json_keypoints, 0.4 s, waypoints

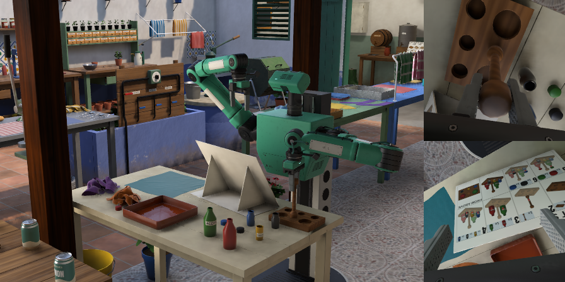R 303 -136 441, -4 1 -100, 30 96 -1, 110. L 427 263 163, -2 0 -100, 99 17 -2, 30. Base. Camera 2233 1486 887, -71 -66 -24, -68 73 -1
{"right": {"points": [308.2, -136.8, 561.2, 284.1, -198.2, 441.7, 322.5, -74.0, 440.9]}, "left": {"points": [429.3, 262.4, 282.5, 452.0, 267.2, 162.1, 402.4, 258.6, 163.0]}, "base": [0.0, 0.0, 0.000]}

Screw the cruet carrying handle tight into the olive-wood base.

{"right": {"points": [308.9, -135.7, 561.2, 284.7, -197.2, 441.8, 323.1, -73.0, 440.8]}, "left": {"points": [430.9, 264.7, 276.9, 448.8, 262.3, 156.5, 409.0, 269.5, 157.3]}, "base": [0.1, 0.1, 0.000]}
